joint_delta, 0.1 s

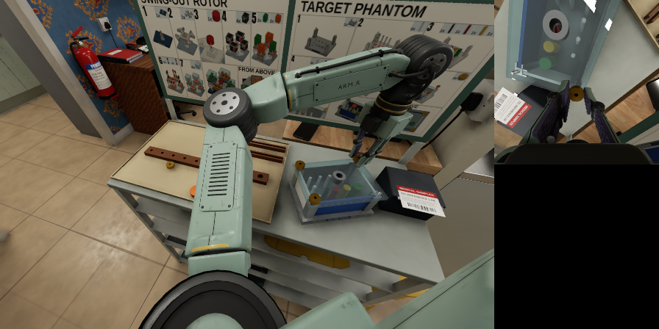R joints 17 103 75 91 -104 -105 156, 455 -467 978, 0 0 -100, 100 5 0, 24. Torso joints 618. Base. Head -23 47. Camera 229 -31 1347, 63 -27 -73, -39 -92 0

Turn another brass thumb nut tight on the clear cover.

R500501500499499500490515 B500500500
